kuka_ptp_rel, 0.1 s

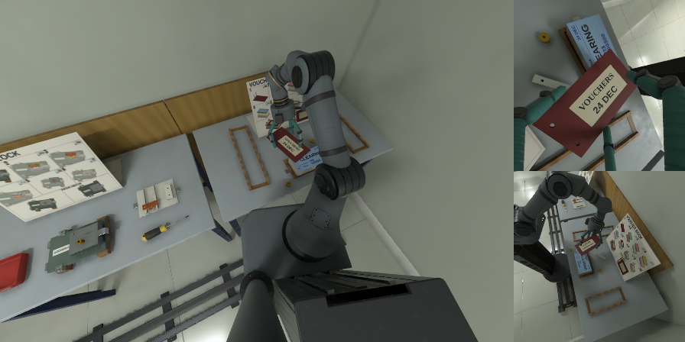R joints 37 -50 49 84 -33 85 -131, 499 -61 132, -37 -23 -90, -74 -51 43, 127. Torso joints 773. Base. Camera 4 161 808, 47 -6 -88, -13 -99 0

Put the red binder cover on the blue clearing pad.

PTP_REL {A1 1.84, A2 -2.49, A3 -1.58, A4 3.87, A5 -1.83, A6 -3.99, A7 -2.44}
GRIP(116.0)
